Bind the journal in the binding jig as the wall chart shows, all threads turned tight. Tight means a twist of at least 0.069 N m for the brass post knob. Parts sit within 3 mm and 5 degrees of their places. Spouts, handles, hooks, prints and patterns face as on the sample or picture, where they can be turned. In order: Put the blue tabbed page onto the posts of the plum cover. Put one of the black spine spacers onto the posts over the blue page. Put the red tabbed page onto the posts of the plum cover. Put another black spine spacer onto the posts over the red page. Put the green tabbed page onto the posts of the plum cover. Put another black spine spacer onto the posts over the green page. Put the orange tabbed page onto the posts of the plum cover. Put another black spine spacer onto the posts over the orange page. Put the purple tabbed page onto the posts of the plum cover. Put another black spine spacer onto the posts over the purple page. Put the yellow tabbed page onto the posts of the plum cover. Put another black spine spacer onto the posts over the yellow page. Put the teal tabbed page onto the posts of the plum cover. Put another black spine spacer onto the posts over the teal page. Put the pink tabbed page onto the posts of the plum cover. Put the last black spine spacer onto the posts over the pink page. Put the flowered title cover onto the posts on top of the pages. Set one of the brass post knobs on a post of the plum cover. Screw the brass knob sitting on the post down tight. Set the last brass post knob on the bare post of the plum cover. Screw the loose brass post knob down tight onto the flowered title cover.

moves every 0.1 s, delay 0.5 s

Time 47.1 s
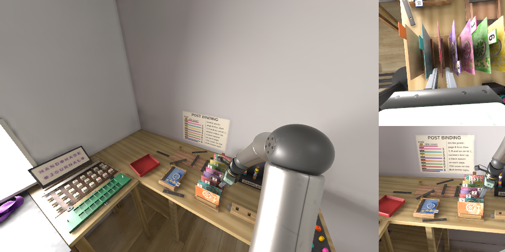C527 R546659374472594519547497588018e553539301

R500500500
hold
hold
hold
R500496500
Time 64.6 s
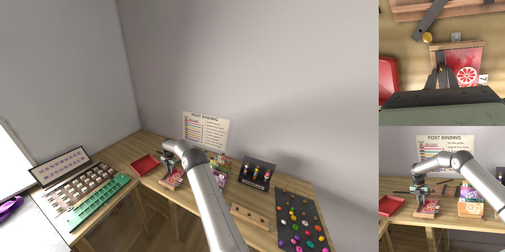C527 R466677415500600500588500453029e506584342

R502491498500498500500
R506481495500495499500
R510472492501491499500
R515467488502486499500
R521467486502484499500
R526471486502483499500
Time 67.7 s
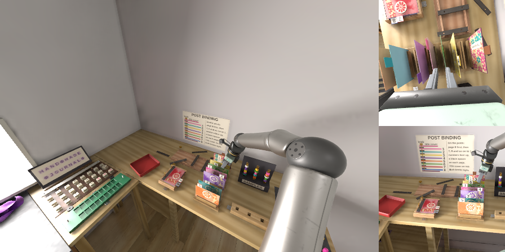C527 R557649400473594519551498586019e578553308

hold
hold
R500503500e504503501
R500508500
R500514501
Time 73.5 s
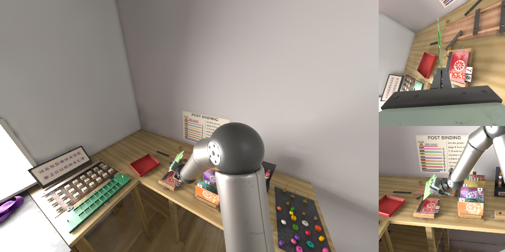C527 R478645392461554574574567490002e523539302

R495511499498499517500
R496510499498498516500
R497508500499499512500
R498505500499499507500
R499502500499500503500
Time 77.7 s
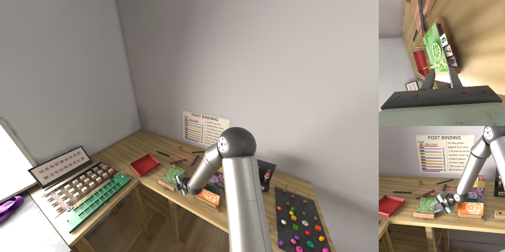C527 R478669387451566557543575450034e533550321

R498499536491506491500
R497502538490506491500
R498505540490506491500e485525526
R499508541490507491500
R500510541490509492500
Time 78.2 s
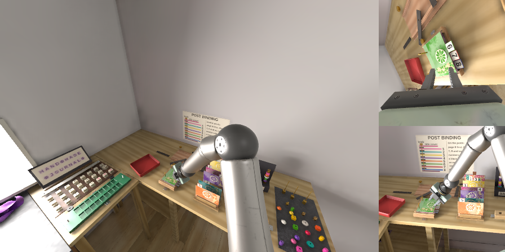C527 R479663397468582548549558435034e528547317

R500511541491510493500
R501512541493511493500
R502513540494512493500
R501514537496513494500
R501513532498513496500
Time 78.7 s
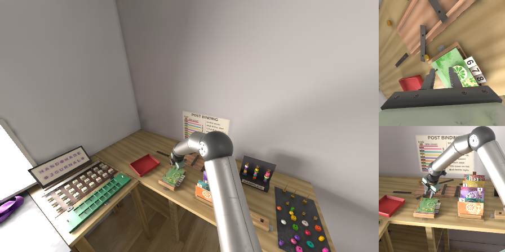C527 R478666419489593534547535419034e518562331

R501509524499510497500
R502506516500507498500
R500503509
hold
hold
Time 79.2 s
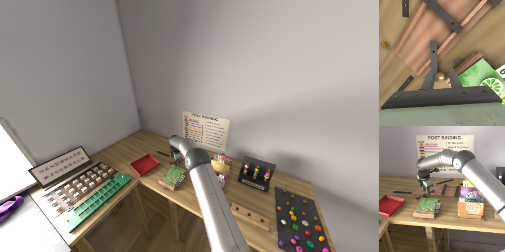C527 R478674439506597523530520407034e507591345

hold
R500500501500501500500
hold
R500500500
hold
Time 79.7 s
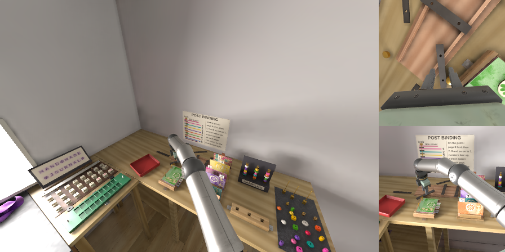C527 R478675444509597522525520405034e505602347

hold
R501504501
R501508502
R501512503
R501514503
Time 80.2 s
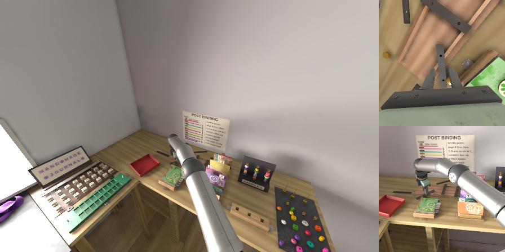C527 R478675444509597522524520405034e504602347

R501512502
R500507502
R500503501
hold
hold
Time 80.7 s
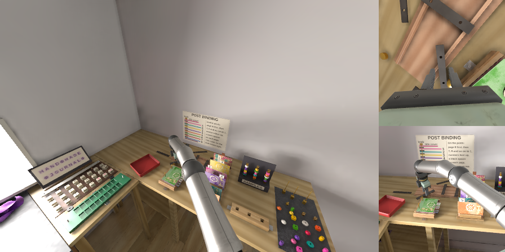C527 R479681445509597522524520405034e504607348

R500502500500500500467
hold
hold
hold
hold
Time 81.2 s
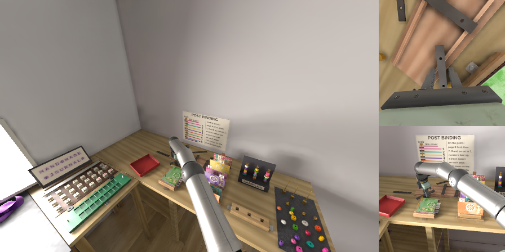C527 R479681445509597523524520405031e504609349

hold
R500500501
R499497502
R498492504500498500500
R497488505500496500500
R497487504499493500500
R497487501498490500500
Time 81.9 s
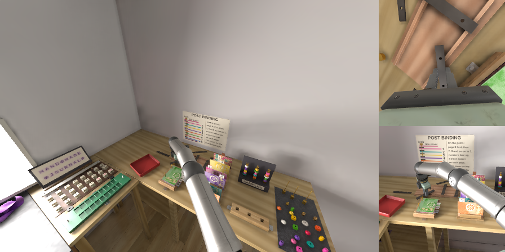C527 R479681446509597523524520405019e504609349

R496488498497488500500
R495489496497486500500
R495490492496485500500
R494487489495485500500
R492486485494485500500
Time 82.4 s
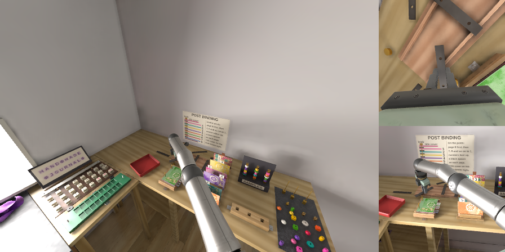C527 R477675447507597522534519408019e504615349

R491486481494485499500
R491484475494485499500
R489486470494485500500
R488489466494485500500
R488492463495485500500
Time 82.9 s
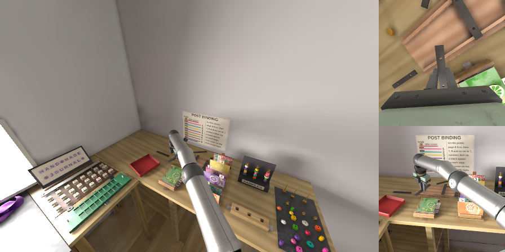C527 R474669442502599515558511419019e504610348

R488498463495485499500e507468488
R490501465496486499500
R493504474497490500500
R495503483498494500500
R498502492
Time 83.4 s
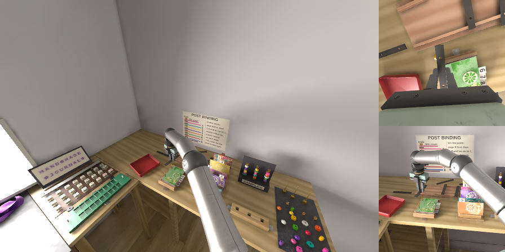C527 R467662423500600504581503441019e507586343

R499501497499499500500
R500500500
hold
hold
hold
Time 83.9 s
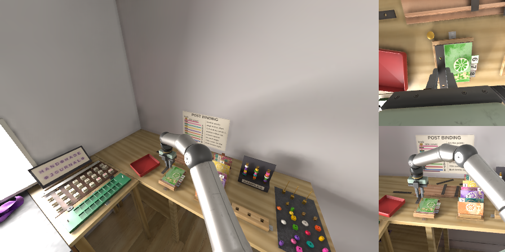C527 R465663413500600501588500453019e509577339

R500502500
R500504500
R500506499
R500508499
R500512499
R500515500
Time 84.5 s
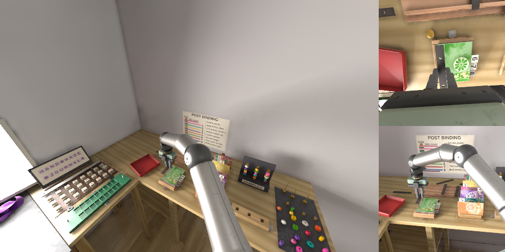C527 R464664413500600500588500453019e509578339

R500517500
R499518500
R499515500
R500510500
hold
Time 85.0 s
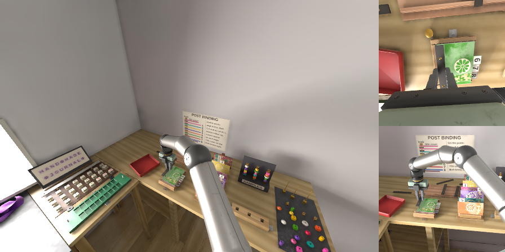C527 R465669413500600500588500453019e508580340

R500501500500500500511
hold
hold
hold
R501496500
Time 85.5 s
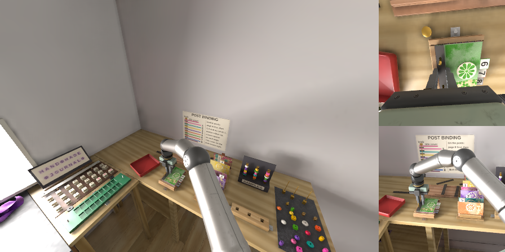C527 R464676413500600500588500453024e507582341

R502491498500498500500
R507482494501495500500
R512476489502491499500
R518472483503488499500
R523473477503485499489
R527475474503484499500
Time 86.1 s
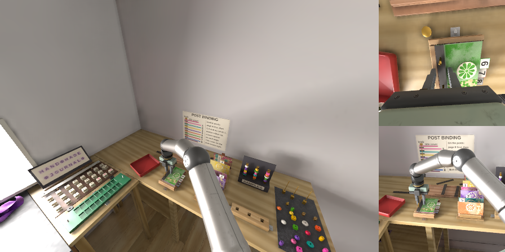C527 R465674412500600500589500454030e508581341

R529477472503483499500
R531478471503483499500
R533480470503483499500
R534482469502483500500
R535484469502482500500e528474466
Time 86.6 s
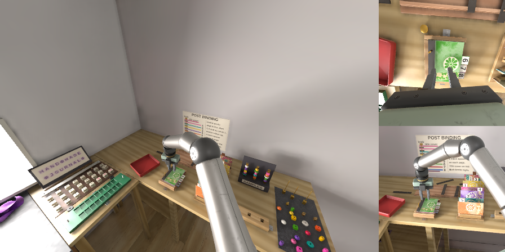C527 R475660402501600506597500477019e518561330

R536487470503482500500e526477465
R534490471503483500500e521480465
R532492473503483500500
R530495476503483500500
R529497479503483501500
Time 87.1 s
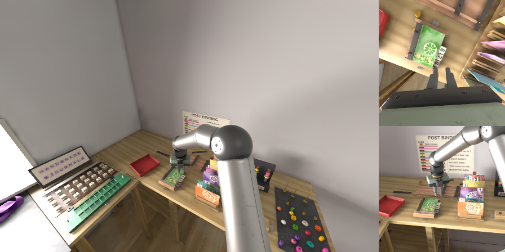C527 R492650387499599511600500507019e532543312

R527499481503483501500
R525501482503482501500
R522502484503482502500
R521502487503483502500
R519503488503483502500
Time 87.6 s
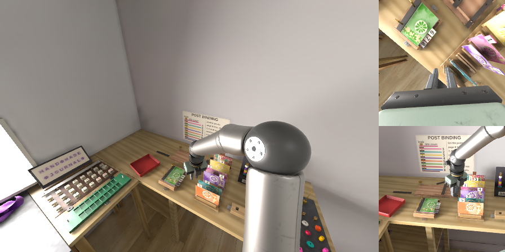C527 R511646372493598518591499542019e542534293

R517504489503483503500
R517504490504483503500
R515504492504483503500
R513504492503484503500
R510504495502488503500
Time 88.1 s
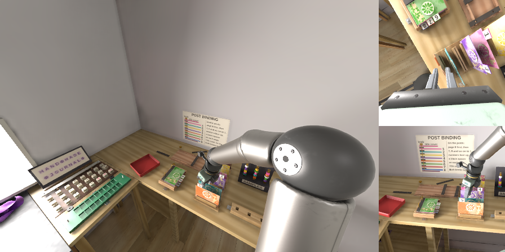C527 R523646364484597520575498567019e547532284

R506502497501493502500
hold
R500500499500499500500
hold
hold
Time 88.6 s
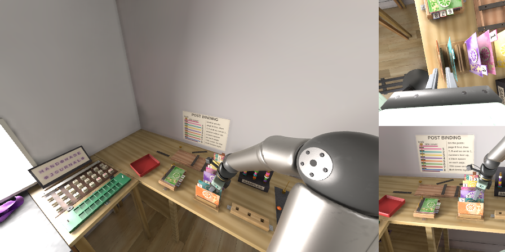C527 R531649359473594519551497586019e555533281

hold
R500504501
R500508501
R500514500
R500518500
R500519501
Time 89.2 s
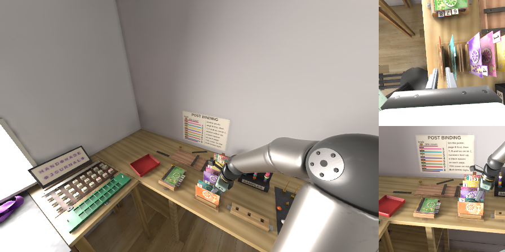C527 R532649358471594518547497588019e556533281

R499517501
R499512500
R500507500
R501503500501500499500
hold
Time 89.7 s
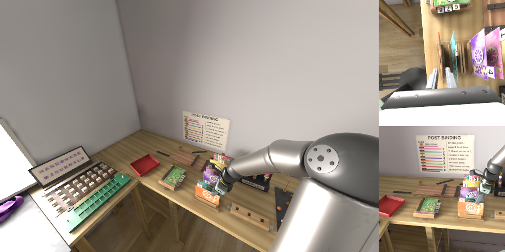C527 R532657359470594518547498588019e561536287

R500499500500500500500
R500500500500500500482
R500500500500500500500
hold
hold
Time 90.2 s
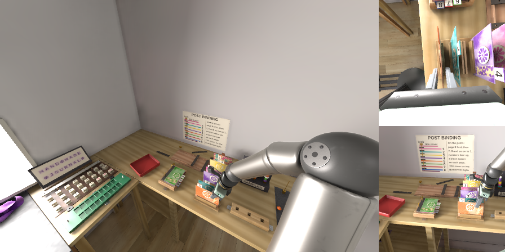C527 R532660359471594519547496588019e563537290

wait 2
R499496500
R499490500
R497479501501500502500
R494470502502500505500
R489464505505499509500e502494475
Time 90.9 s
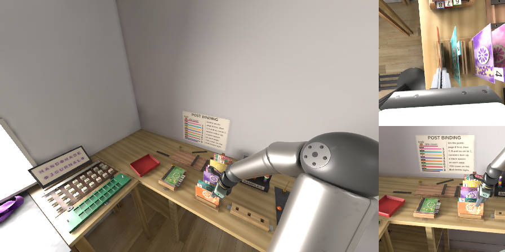C527 R532660359471594519547497588002e563537290

R484462507507499512500e507496475
R481461509507499514500
R476462511508500515500
R472465514507502514500
R470470515504504511500
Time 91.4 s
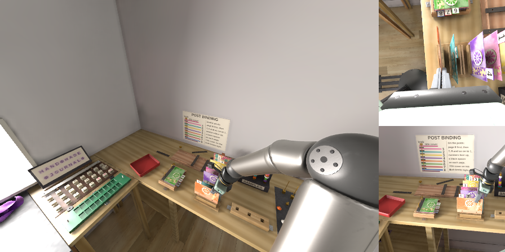C527 R530650360467592521547497588002e560534281

R468478516500508505500
R467485516497512501500
R468492515495514500500
R473496515495516499500
R476499513495517500500
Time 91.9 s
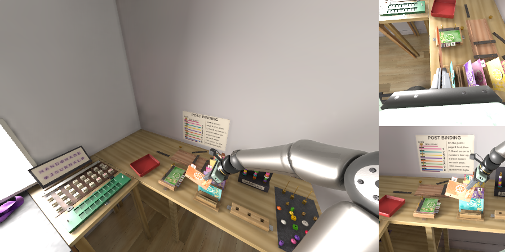C527 R515628366445577534550498586002e564533273

R477500512495517501500
R482502511495518502500
R483504509496518503500
R485504508497517504500
R488505508497517504500
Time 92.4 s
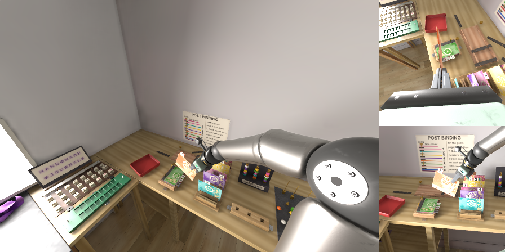C527 R499624374455580541572505569002e546530276

R489505507498517504500
R490505506499517505500
R491506505499517506500
R492506504500517507500
R493506504501516508500
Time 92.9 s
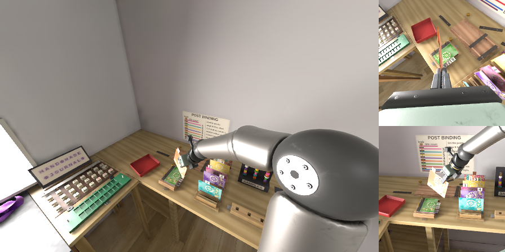C527 R491625379464581547588513545002e540530281

R493505504502515509500
R494506503502514510500
R494506503503512511500
R495507504503511513500
R495509504503510514500
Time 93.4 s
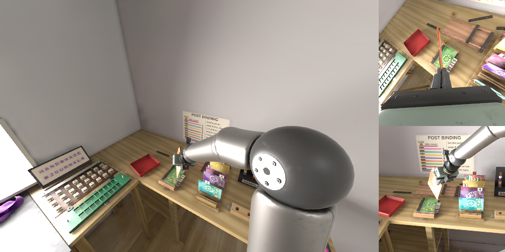C527 R486628382472578556596524515002e532530282

R496510506504508515500
R495511506504506516500
R495512506503504517500
R495514506503503518500
R495516507502502518500
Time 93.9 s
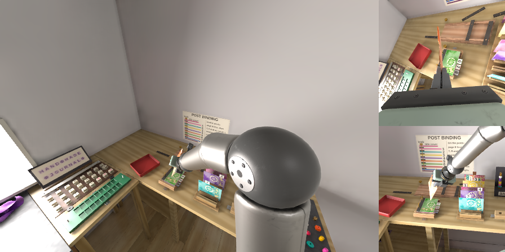C527 R483632384471569566590544494002e526531284

R495517507502501518500
R496518508502500518500
R496519508501499517500
R496520509500499517500
R496520509500499518500
